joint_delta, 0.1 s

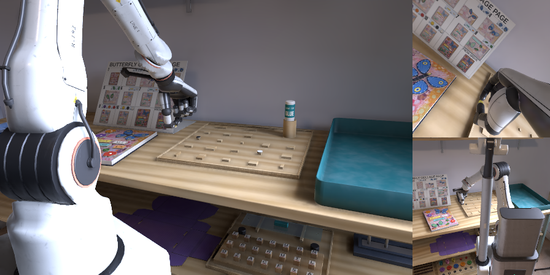R joints -32 14 112 -26 22 22, 583 327 59, 1 -1 -100, 93 38 1, 0, tips 24 50 155, 26 81 157, 9 62 96, -15 59 85, -31 58 77. Torso joints 401. Base. Camera -88 -465 353, 69 66 -31, 68 -73 -4

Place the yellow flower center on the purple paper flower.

R440508487428529598500t500504498i500496498m500500500r500500500l501500500
